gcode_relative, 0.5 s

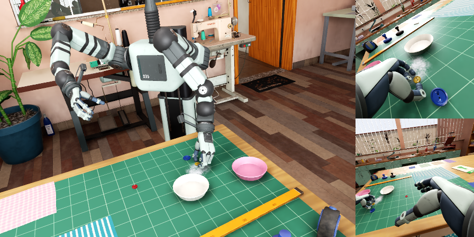R 551 -6 207, -17 82 -54, 97 23 5, 81, tips 13 -10 103, 18 89 104, 3 90 105, -11 90 102. L 520 341 -1, 26 -32 -91, -76 -65 1, 14, tips 14 -21 91, 15 -58 91, 5 -36 63, -9 -34 56. Camera 1252 638 580, -81 -39 -45, -38 92 -11

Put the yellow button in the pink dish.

T2 G91 G1 X1.4 Y-0.9 Z-1.8 A0.0 B0.0 C0.0 S6.6
T2 M100 (thumb) 0.9 -5.1 0.0
T2 M100 (index) 0.4 6.5 0.1
